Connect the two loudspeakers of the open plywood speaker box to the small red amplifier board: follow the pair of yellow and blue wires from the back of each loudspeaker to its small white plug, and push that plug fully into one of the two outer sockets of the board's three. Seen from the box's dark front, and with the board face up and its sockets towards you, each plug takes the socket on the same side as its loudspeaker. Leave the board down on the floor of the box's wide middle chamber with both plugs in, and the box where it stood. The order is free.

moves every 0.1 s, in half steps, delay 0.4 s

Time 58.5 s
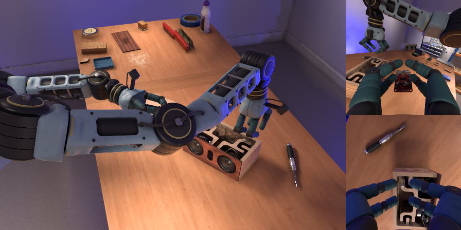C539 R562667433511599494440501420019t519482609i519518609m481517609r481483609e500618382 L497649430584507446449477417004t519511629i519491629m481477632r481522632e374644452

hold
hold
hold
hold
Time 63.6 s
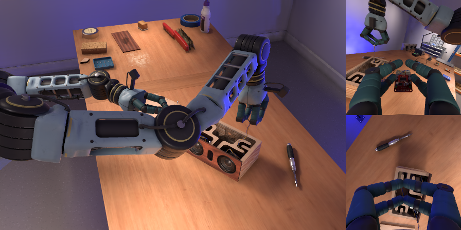C539 R559655432518598497456505411000t519494609i519507609m481507610r481493610e502616377 L497649430584507446449477417004t519511629i519491629m481477632r481522632e374644452

R474488496508452491500t500501500
R475488494508452491500
R475488494508452491500
R475488494507452493500i500498499
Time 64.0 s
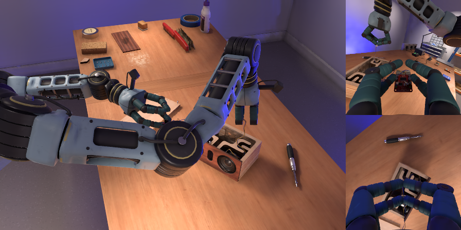C539 R556653432522597506482510402000t519493608i519507609m481507610r481493610e503618367 L497649430584507446449477417004t519511629i519491629m481477632r481522632e374644452

R476488497507452493500
R476488497507450493500
R476488497508450491500
R477488495508452491500
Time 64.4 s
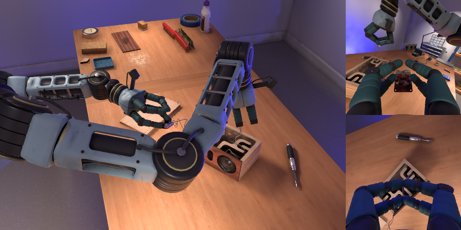C539 R552651432525595516510514402000t519493609i519507609m481507610r481493610e503617358 L497649430584507446449477417004t519511629i519491629m481477632r481522632e374644452

R477488495508452491500
R477488495507452493500
R475488494507452493500
R477488495507452493500
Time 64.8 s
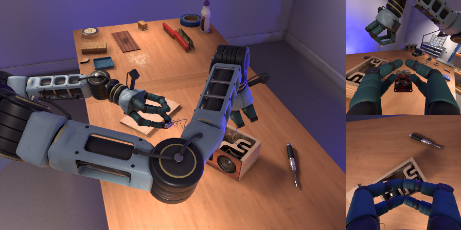C539 R549650432524593527537517409000t519493609i519507609m481507610r481493610e503614350 L497649430584507446449477417004t519511629i519491629m481477632r481522632e374644452

R477488495508452491500
R477488495508452491500
R477488495508452491500
R477488495508452491500
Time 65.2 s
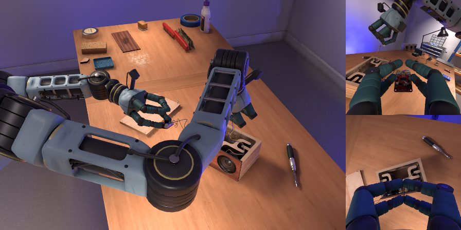C539 R545648431520591536562518423000t519493609i519507609m481507610r481493610e502609343 L497649430584507446449477417004t519511629i519491629m481477632r481522632e374644452

R476488497508452491500
R476488497506452490500
R476488497505452492500
R477488495507452493500
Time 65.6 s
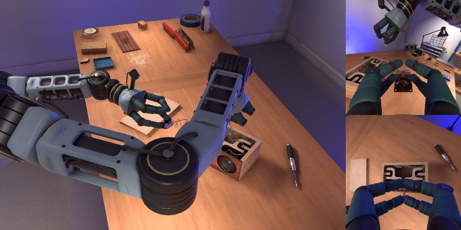C539 R542646431513588545581516444000t519493609i519507609m481507610r481493610e501602338 L497649430584507446449477417004t519511629i519491629m481477632r481522632e374644452

R477488495509452494500
R477490495512454496500
R473492495518458502500
R468494494523462509500
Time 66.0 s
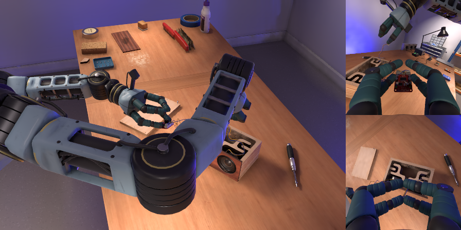C539 R538645431505586550594513468000t519493609i519507609m481507610r481493610e499598335 L497649430584507446449477417004t519511629i519491629m481477632r481522632e374644452

R466494493528466515500
R465494495531466519500
R467494496532468520500
R465496495531468522500
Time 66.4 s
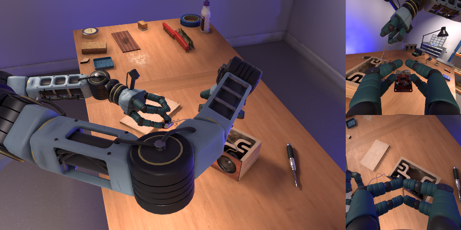C539 R534643430492582557599513494000t519493609i519507609m481507610r481493610e498595334 L497649430584507446449477417004t519511629i519491629m481477632r481522632e374644452

R465498495531468522500
R465498495531468522500
R465498495532468520500
R464496497534468521500
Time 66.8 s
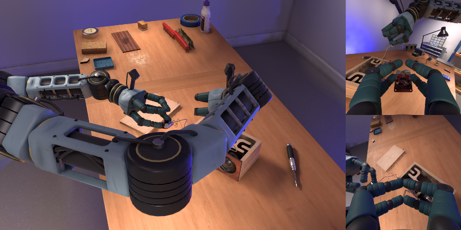C539 R528642430473570566596522516000t519493609i519507609m481507610r481493610e497594332 L497649430584507446449477417004t519511629i519491629m481477632r481522632e374644452

R464496497534468521500
R464498497531468522500
R469498497526472519500
R471498501521476515500t500502499m500498498e508550526 Le504498498
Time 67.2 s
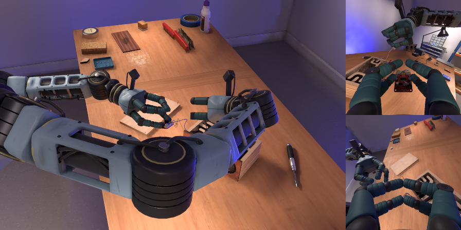C539 R523642429453553570588529537000t519493609i519507609m481507610r481493610e498597333 L497649430584507446449477417004t519511629i519491629m481477632r481522632e374644452

R477498500519480512500e502558520
R479500496519482512500e500562519
R475500494522480514500e497576524
R470498495526474519500e492588535
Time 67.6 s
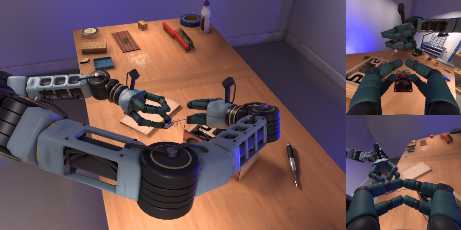C539 R518641429436535568577530556000t519493609i519507609m481507610r481493610e500603337 L497649430584507446449477417004t519511629i519491629m481477632r481522632e374644452

R464500497528472520500e490598546
R460502501528472520500e487590548
R454508507522478514500e482576536
R449514513515484509500e482558524
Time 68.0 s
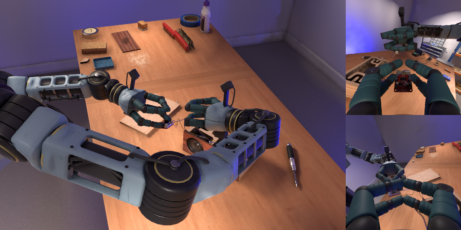C539 R514641428426522564567528568000t519494609i519507609m481507609r481493610e500612340 L497649430584507446449477417004t519511629i519491629m481477632r481522632e374644452

R448520515t500500499e484544511
R456522515i500499499e484536507
R468520510
R481512505
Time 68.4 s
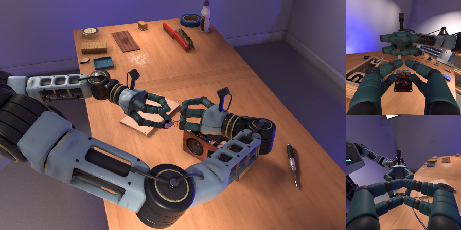C539 R508641429416506554554524581000t519494609i519507609m481507609r481493610e498626346 L497649430584507446449477417004t519511629i519491629m481477632r481522632e374644452

R490506501t500501500
hold
Rt500502500i500498499
hold
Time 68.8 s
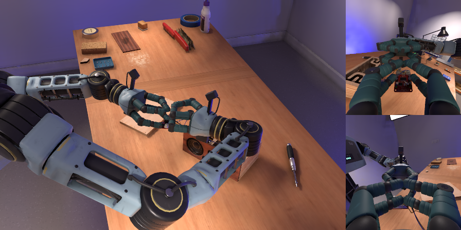C539 R501645431415503552551523583000t519493608i519507609m481507609r481493610e496633347 L497649430584507446449477417004t519511629i519491629m481477632r481522632e374644452

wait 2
R498500499498498499500
R500502500498496499500
R502502501497494498500t500501499
R500502500497494498500
R500502500i500498499
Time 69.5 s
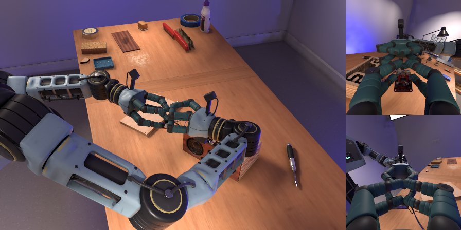C539 R501646431415503552551523583000t519494609i519507609m481507609r481493610e495633347 L497649430584507446449477417004t519511629i519491629m481477632r481522632e374644452

Rt500500499
hold
hold
hold
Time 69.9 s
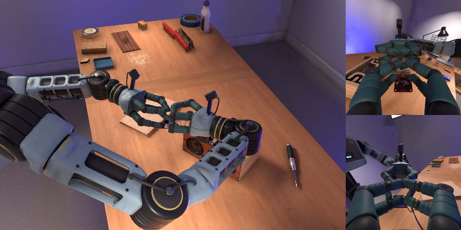C539 R501646431413504550549524584000t519494609i519507609m481507609r481493610e496633349 L497649430584507446449477417004t519511629i519491629m481477632r481522632e374644452

hold
hold
hold
Rt500502500
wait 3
R498500499t500501499
R499500497
R499502497
hold
R498502496
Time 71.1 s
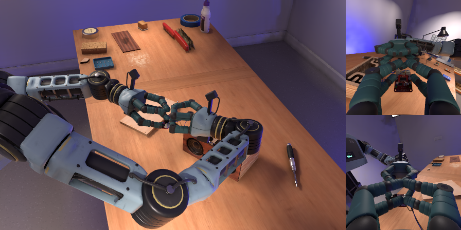C539 R502647431413505549549524584000t519494609i519507609m481507609r481493610e496633350 L497649430584507446449477417004t519511629i519491629m481477632r481522632e374644452

R498500496500498500500i500499498
Rt500500499
hold
hold
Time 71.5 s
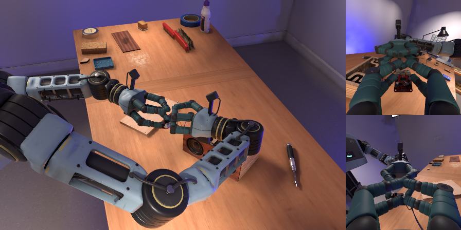C539 R502647431413505549549524584000t519494609i519507609m481507609r481493610e496634350 L497649430584507446449477417004t519511629i519491629m481477632r481522632e374644452

hold
Rt500501500
hold
Rt500502500i500498500
R494498499
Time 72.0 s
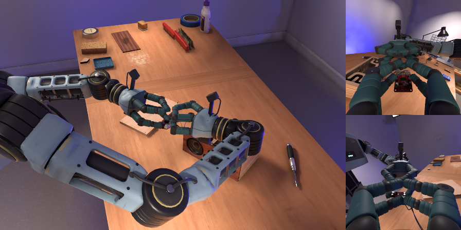C539 R502647431413505548548524584000t519493608i519507608m481507609r481493610e496634351 L497649430584507446449477417004t519511629i519491629m481477632r481522632e374644452

Ri500498499
Rt500501499
R497498498
hold
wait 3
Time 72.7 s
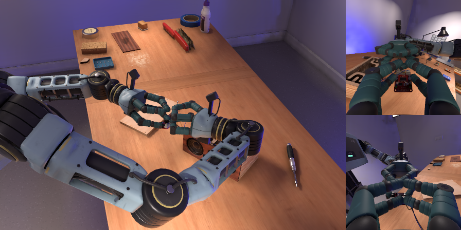C539 R502647431413505548548524584000t519494609i519507609m481507609r481493610e496634350 L497649430584507446449477417004t519511629i519491629m481477632r481522632e374644452

R497500498
Rt500500499
R497502498
Ri500499499
hold
Rt500503498i500495497m500495496r500505496
Rt500505497i500493495m500492494r500508494
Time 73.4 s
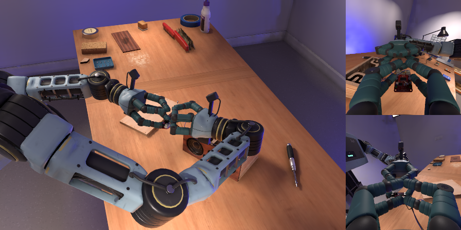C539 R502647431413505548548524584000t519494609i519507609m481507609r481493610e496634351 L497649430584507446449477417004t519511629i519491629m481477632r481522632e374644452

Rt500505497i500493495
hold
hold
R497500498
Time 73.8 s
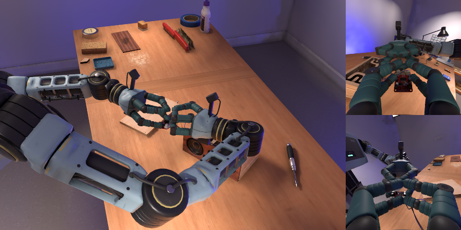C539 R502648431413505548548524584000t519494608i519506608m481507609r481493610e496634351 L497649430584507446449477417004t519511629i519491629m481477632r481522632e374644452

hold
hold
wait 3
Rt500503498i500495496m500493494r500507494
Rt500498500i500501499m500499497r500501497
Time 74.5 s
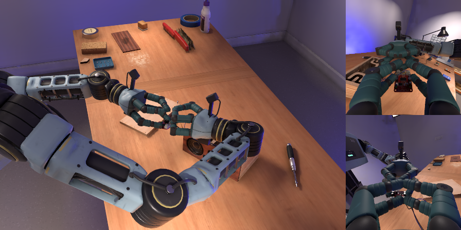C539 R502648431413505548548524584000t519494608i519506608m481507609r481493610e496634351 L497649430584507446449477417004t519511629i519491629m481477632r481522632e374644452

Rt500493501i500507501m500505499r500494499
Rt500491501i500509501m500508500r500492500
Rr500492501
hold
Rr500498500
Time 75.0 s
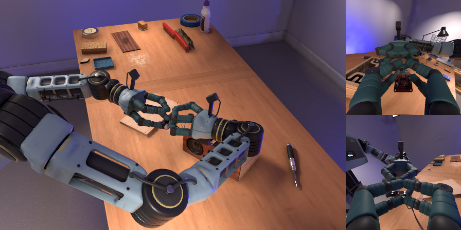C539 R502648431413505548548524584000t519494608i519506608m481507609r481493609e496634351 L497649430584507446449477417004t519511629i519491629m481477632r481522632e374644452

hold
R498498499497502501500
R501498498496502502500
R506496494491502504500
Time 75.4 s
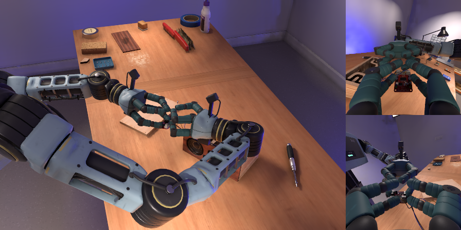C539 R502648431413505548548524584013t519485609i519514609m481515609r481486609e496634351 L497649430584507446449477417004t519511629i519491629m481477632r481522632e374644452

R512494491486504508500
R520492491478506510500
R525492490473508514500
R528492489467508515500
R528492489466510517500
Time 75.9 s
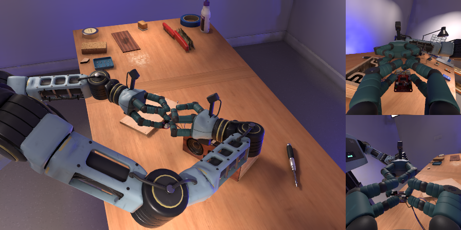C539 R503648431413505549548527583014t519485609i519515609m481515609r481485609e496634351 L497649430584507446449477417004t519511629i519491629m481477632r481522632e374644452

R523492489467510515500
R520492491474508512500
R511494493481504507500
R505498496490502505500
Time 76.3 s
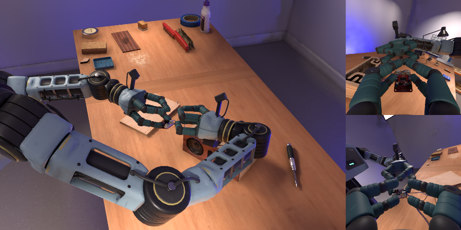C539 R507647429414506551549541577014t519485609i519515609m481515609r481485609e497632351 L497649430584507446449477417004t519511629i519491629m481477632r481522632e374644452

hold
hold
hold
hold
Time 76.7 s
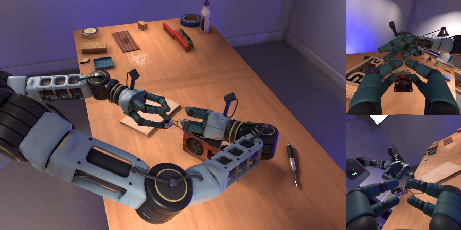C539 R511646428416509554549557566014t519485609i519515609m481515609r481485609e498630350 L497649430584507446449477417004t519511629i519491629m481477632r481522632e374644452

hold
Rt500495508i500506508m500505508r500494508
Rt500480519i500521519m500521519r500479519
Rt500463522i500539522m500539522r500461522
Rt500458513i500540515m500540515r500460515
Rt500472503i500533504m500532504r500468504
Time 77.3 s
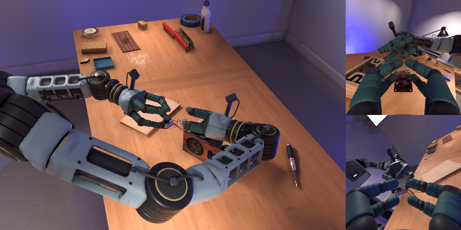C539 R512647428416509554548559565014t519485609i519515609m481515609r481485609e498630351 L497649430584507446449477417004t519511629i519491629m481477632r481522632e374644452

Rt500485498i500518499r500482499
Rt500494499
hold
Rt500506500i500494500m500494500r500506500
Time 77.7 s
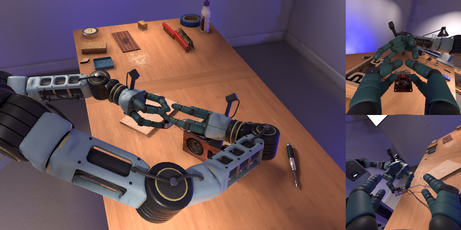C539 R512647428416509554548559565094t519443633i519554633m481554633r481446633e498630351 L497649430584507446449477417004t519511629i519491629m481477632r481522632e374644452

R496498500494502501500t500512500i500488500m500488500r500512500
R497500498491504504500t500512500i500488500m500488500r500512500
R497500498481504507500t500511500i500489500m500489500r500511500
R497502498477506511500t500511500i500489500m500489500r500511500
R497504498471508513500t500511500i500489500m500489500r500511500
